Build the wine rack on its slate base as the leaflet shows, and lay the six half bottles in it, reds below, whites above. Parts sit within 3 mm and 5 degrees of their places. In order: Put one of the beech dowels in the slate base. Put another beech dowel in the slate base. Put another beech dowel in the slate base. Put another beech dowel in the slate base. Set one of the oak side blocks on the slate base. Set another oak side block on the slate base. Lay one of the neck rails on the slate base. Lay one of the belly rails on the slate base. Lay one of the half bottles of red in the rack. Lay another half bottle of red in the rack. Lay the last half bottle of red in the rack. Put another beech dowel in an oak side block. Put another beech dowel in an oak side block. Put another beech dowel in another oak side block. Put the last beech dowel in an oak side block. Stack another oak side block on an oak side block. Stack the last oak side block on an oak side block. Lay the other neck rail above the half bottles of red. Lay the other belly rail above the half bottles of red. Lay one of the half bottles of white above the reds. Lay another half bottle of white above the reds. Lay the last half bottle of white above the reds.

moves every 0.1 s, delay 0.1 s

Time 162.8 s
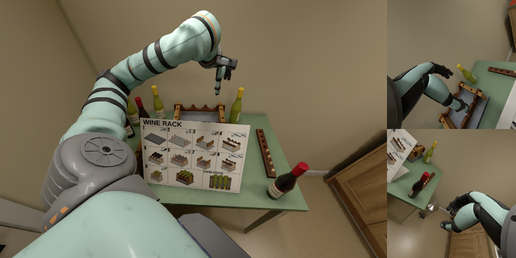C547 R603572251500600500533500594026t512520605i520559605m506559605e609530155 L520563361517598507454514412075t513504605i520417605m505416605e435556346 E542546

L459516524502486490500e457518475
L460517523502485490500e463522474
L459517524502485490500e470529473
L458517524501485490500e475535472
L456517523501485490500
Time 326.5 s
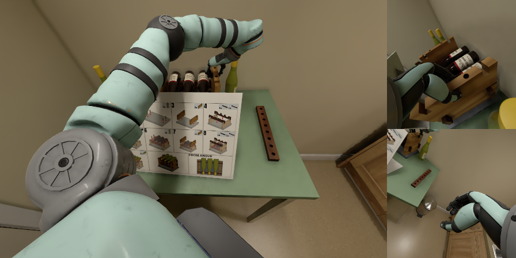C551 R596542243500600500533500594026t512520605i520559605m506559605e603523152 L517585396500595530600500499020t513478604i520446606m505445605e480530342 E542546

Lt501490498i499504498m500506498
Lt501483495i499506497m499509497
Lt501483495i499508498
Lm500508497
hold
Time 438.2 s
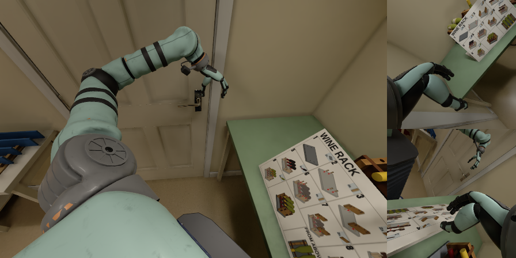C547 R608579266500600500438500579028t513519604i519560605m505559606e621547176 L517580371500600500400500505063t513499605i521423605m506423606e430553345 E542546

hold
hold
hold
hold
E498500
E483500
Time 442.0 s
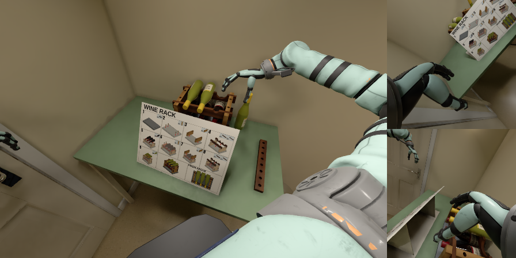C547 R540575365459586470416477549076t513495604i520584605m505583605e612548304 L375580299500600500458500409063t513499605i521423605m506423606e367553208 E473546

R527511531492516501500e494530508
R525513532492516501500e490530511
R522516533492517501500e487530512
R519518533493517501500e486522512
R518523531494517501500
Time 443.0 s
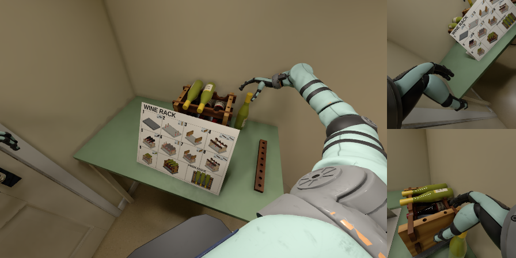C547 R565598398435574481465493593076t513495604i520584605m505583605e603571312 L375580298500600500458500409063t513499605i521423605m506423606e367553208 E473546

R526542507497516502500
R525541503497515502500
R522535500498513501500
R519529499499510501500
R514522499499507501500
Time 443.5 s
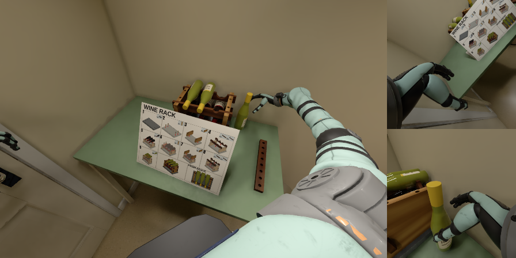C547 R579620402428569496493499600076t513495604i520584605m505583605e601580310 L375580298500600500458500409063t513499605i521423605m506423606e367553208 E473546

R509515499499505501500
R505507499
hold
hold
hold
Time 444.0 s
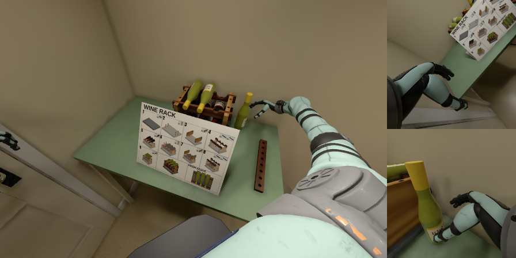C547 R584628403427568501501500600076t513495604i520584605m505583605e599584310 L375580298500600500458500409063t513499605i521423605m506423606e367553208 E473546

hold
R499498498500501500500
hold
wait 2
R500498499
R499500499
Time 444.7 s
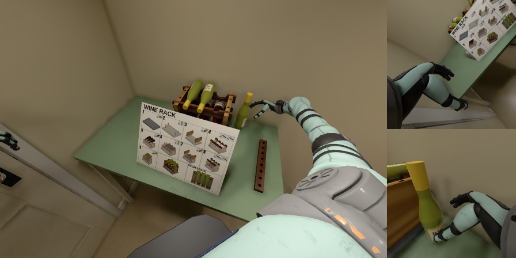C547 R583627402427568502502500600076t513495604i520584605m505583605e600584309 L375580298500600500458500409063t513499605i521423605m506423606e367553208 E473546

R490506500500499500500
R481513501499499499500
R478516501
R479517500
R483513499
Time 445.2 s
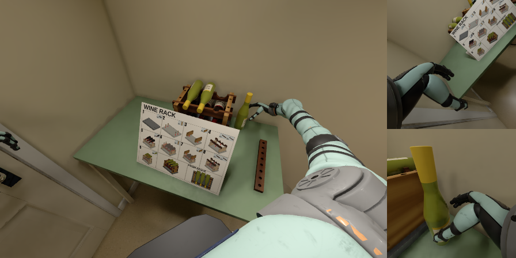C547 R577633403427569500501501600076t513495604i520584605m505583605e597587310 L375580298500600500458500409063t513499605i521423605m506423606e367553208 E473546

R488509499
R495504498
hold
hold
R500498499
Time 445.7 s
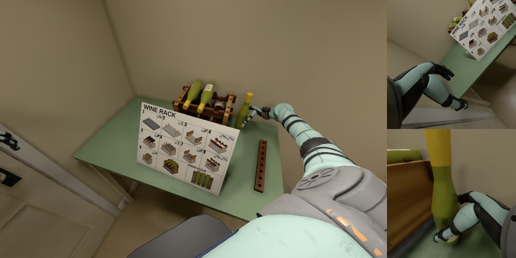C547 R571638403427569500501501600076t513495604i520584605m505583605e595590310 L375580298500600500458500409063t513499605i521423605m506423606e367553208 E473546

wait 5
R499498499
hold
hold
R500498498
hold
Rt500503500i500497500m500497500
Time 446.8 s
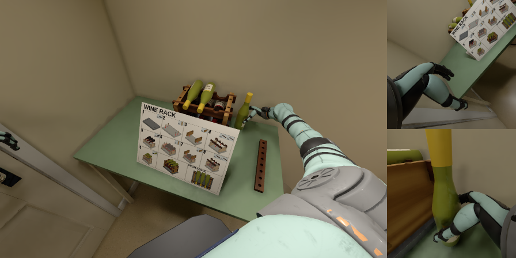C547 R571638403427569500501501600076t513495604i520584605m505583605e595590310 L375580298500600500458500409063t513499605i521423605m506423606e367553208 E473546

Rt500505500i500495500m500495500
Ri500495500m500494500
Rt500504500i500495500m500495500
Rt500505500i500495500m500495500
Rt500505500i500495500m500495500
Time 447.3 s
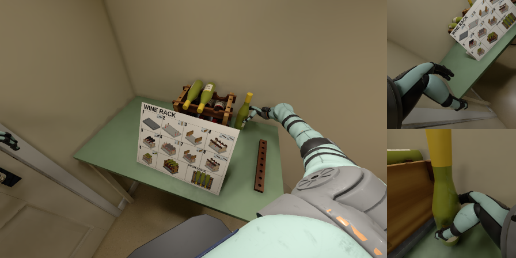C547 R571638403427569500501501600065t513500605i520578605m505578605e595590310 L375580298500600500458500409063t513499605i521423605m506423606e367553208 E473546

R500498499t500505500i500495500m500495500
Rt500504500i500495500m500495500
Rt500504500i500495500m500500501
Rt500505500i500498500m500498500
Rt501517499i499493500m500492499
Rt502527496i499487499m500486497
R500496499t502530495i499485499m500485497
R499488499501499499500t502531494i499483498m499483496e508493499
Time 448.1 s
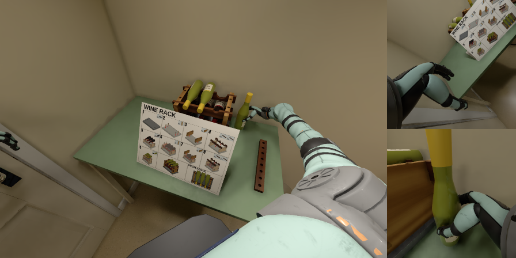C547 R571638403427569500501501600052t513507605i520571605m505572605e595590310 L375580298500600500458500409063t513499605i521423605m506423606e367553208 E473546

R498477499503497497500e513488496
R497470497506495494500e515486495
R495466495508492490500t505532493
R493466495510490488500
R493467496510489488500
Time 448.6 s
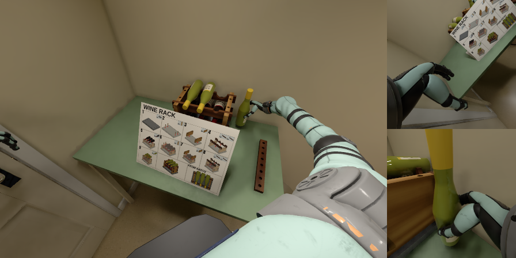C547 R570628402434576500493494600051t510507605i520570605m505571605e601583307 L375579298500600500458500409063t513499605i521423605m506423606e367553207 E473546

R494468496510489488500
R494468496510490488500
R495468496510490488500
R496468497511489489500
R496469497511489489500
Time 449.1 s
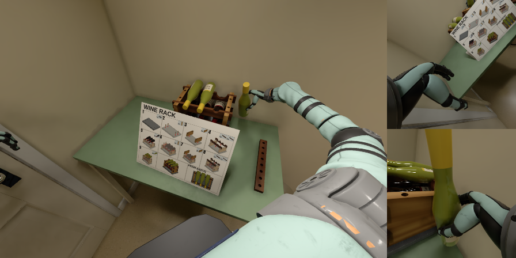C547 R567613401454589505471479593051t512507605i520570605m505571605e607574305 L375580298500600500458500409063t513499605i521423605m506423606e367553207 E473546

R495470497511489489500
R495471498511489489500
R493473498511489489500
R491475499512490489500
R489477500512490489500
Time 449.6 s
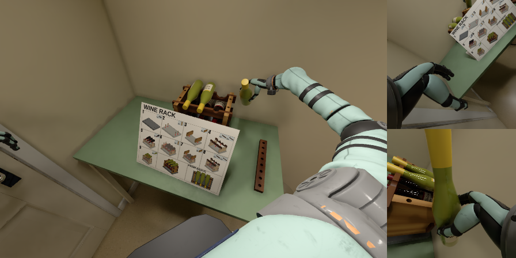C547 R565599401472594517446470579051t512507605i520570605m505571605e609568306 L375580298500600500458500409063t513499605i521423605m506423606e367553207 E473546

R485480500512490489500
R482484501512491490500
R479488503512491490500
R476492503513491488500
R475497504513492488500
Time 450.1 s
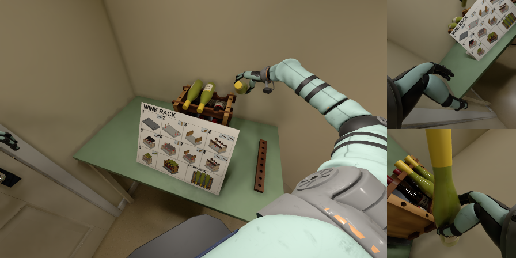C547 R557592404487593535427467560051t514507605i520570605m505571605e607567309 L375579298500600500458500409063t513499605i521423605m506423606e367553207 E473546

R475500505512493488500
R475504506512493487500
R477507506512494487500
R480508506512495487500
R482509506511495488500
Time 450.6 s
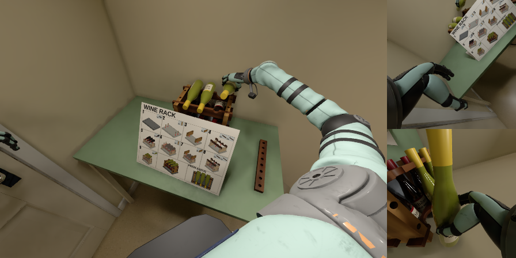C547 R544594409503584554413475542051t515507605i520570605m505571605e601571314 L375580298500600500458500409063t513499605i521423605m506423606e367553207 E473546

R485508505509496489500
R489507503507497491500
R493507501504497494500t499532493i498484498m500485497
R496505500502498496500
R498501498
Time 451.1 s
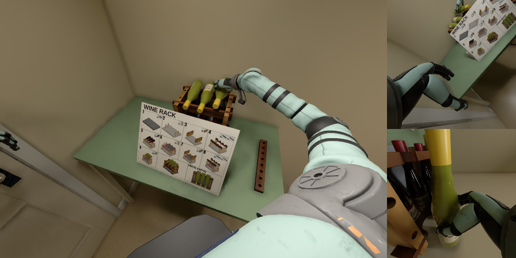C547 R538600413513573567406487533051t515507605i520570605m505570605e595576317 L375580298500600500458500409063t513499605i521423605m506423606e367553207 E473546

hold
hold
R500497498t498532493m500485497
hold
hold
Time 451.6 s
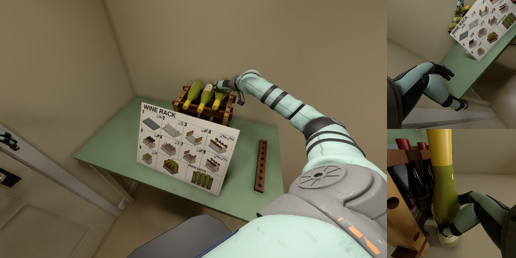C547 R537602413514573567406488532051t515507605i520570605m506571605e595577317 L375580298500600500458500409063t513499605i521423605m506423606e367553207 E473546

hold
R501503498502500500500
R501510498502499499500
R500513498
R500512498
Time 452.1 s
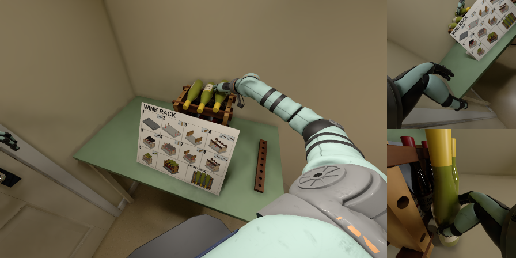C547 R537606413514572569406488531051t514507605i520570605m506571605e594578317 L375580298500600500458500409063t513499605i521423605m506423606e367553207 E473546

R500510497
R500507497t498532493
hold
R500498498
hold
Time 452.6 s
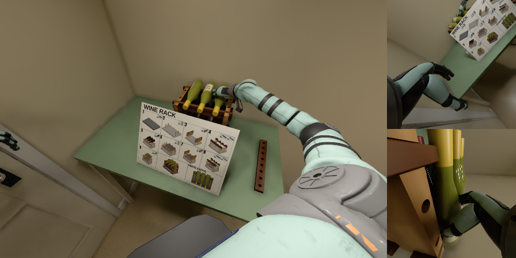C547 R537611413514572569406488531051t513507605i520570605m506571605e594581316 L375580298500600500458500409063t513499605i521423605m506423606e367553207 E473546

R500497498
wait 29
Rt501532493m500484496
hold
hold
hold
hold
R500498498t500520497i499490499m500490498
Rt500503500i500498500m500498500
R500497499t500499500i500501500m500501500
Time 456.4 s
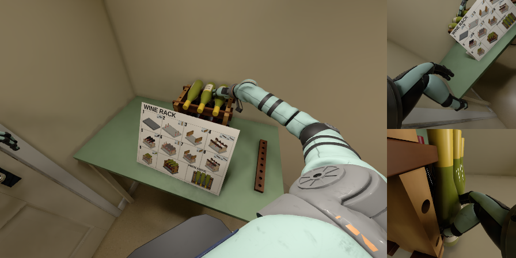C547 R537611413514571569406488531052t513507605i520570605m506571605e594581316 L375580298500600500458500409063t513499605i521423605m506423606e367553207 E473546

R500495498t500499500i500502500m500502500
R500488495t499499500i500502500m500502500
R501479491t499498500i500502500m500503500
R505471484t500494500i500506500m500505500
R511467477500500501500t500496500i500504500m500503500
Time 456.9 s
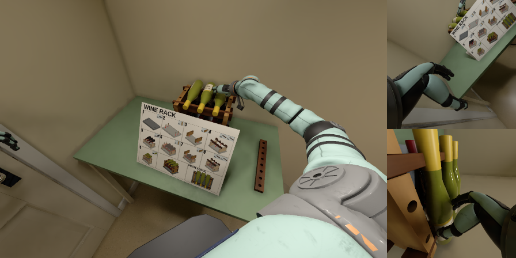C547 R538605411514571569406488531058t513503605i520574605m506574606e595579316 L375580298500600500458500409063t513499605i521423605m506423606e367553207 E473546

R523471470t500499500
R533477465500499501500m499500500
R537480462t500502500
R536481462e532459461
R533482463e525466462
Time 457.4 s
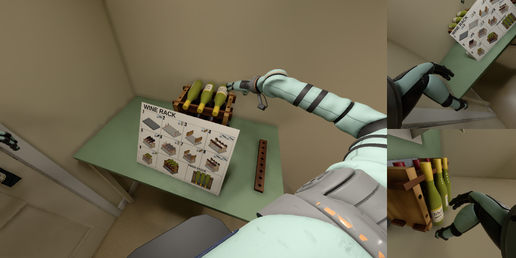C547 R552591394512571569406487530063t513501605i520577605m505577606e613563303 L375580298500600500458500409063t513499605i521423605m506423606e367553208 E473546

R530483465499500499500e521485461
R526486469e515502466
R524487475500501499500e512507469
R520490481
R515493485
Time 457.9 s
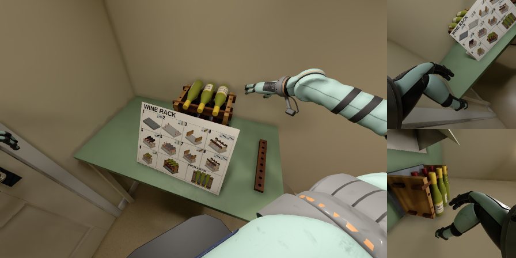C547 R567583378513571569406487531063t513502605i520577605m505577606e623556283 L375579299500600500458500409063t513499605i521423605m506423606e367553208 E473546

R508495492
R503498497
R501498499
hold
hold
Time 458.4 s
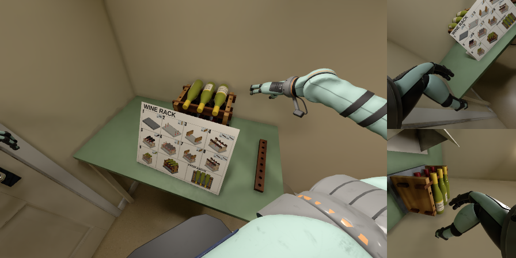C547 R570582375513571569406488531063t513502605i520577605m505577606e625558278 L375579299500600500458500409063t513499605i521423605m506423606e367553208 E473546

hold
hold
hold
hold
hold
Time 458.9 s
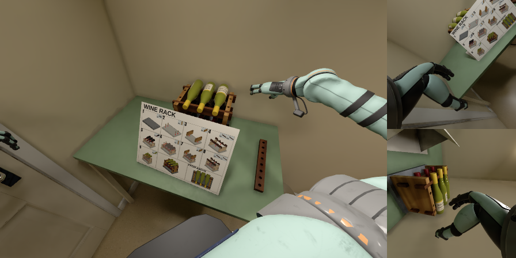C547 R570582375513571569406488531063t513502605i520577605m505577606e625558278 L375579299500600500458500409063t513499605i521423605m506423606e367553208 E473546

hold
hold
hold
hold
hold
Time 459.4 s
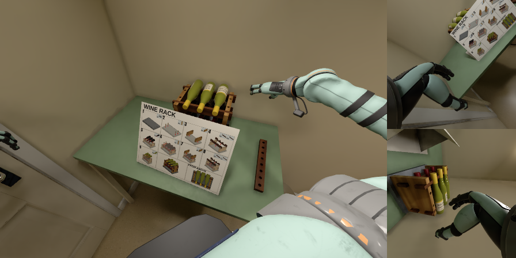C547 R570582375513571569406488531063t513502605i520577605m505577606e625558278 L375579299500600500458500409063t513499605i521423605m506423606e367553208 E473546

done
